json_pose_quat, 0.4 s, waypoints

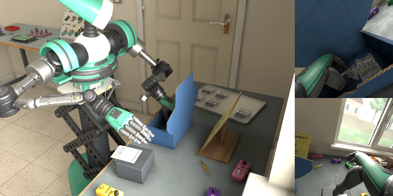R 577 -261 989, 45 34 -82, 89 -26 38, 96, tips 15 -12 123, 21 106 124, 4 106 125, -13 107 122, -28 104 102. L 514 46 831, 14 2 -99, -98 -14 -15, 26, tips 15 -26 124, 21 -68 126, 4 -67 125, -12 -65 121, -28 -67 109. Base. Camera 1118 -869 1598, -56 67 -49, 78 62 -4
{"right": {"position": [0.577, -0.261, 0.989], "rotation": [0.013, 0.734, 0.610, 0.298], "gripper": 0.096, "thumb": [0.015, -0.012, 0.123], "index": [0.021, 0.106, 0.124], "middle": [0.004, 0.106, 0.125], "ring": [-0.013, 0.107, 0.122], "little": [-0.028, 0.104, 0.102]}, "left": {"position": [0.514, 0.046, 0.831], "rotation": [0.055, -0.755, 0.652, -0.048], "gripper": 0.026, "thumb": [0.015, -0.026, 0.124], "index": [0.021, -0.068, 0.126], "middle": [0.004, -0.067, 0.125], "ring": [-0.012, -0.065, 0.121], "little": [-0.028, -0.067, 0.109]}, "base": [0.000, 0.000, 0.000]}

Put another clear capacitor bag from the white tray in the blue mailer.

{"left": {"position": [0.513, 0.046, 0.865], "gripper": 0.027, "index": [0.021, -0.068, 0.125], "ring": [-0.012, -0.068, 0.122], "little": [-0.027, -0.070, 0.109]}}
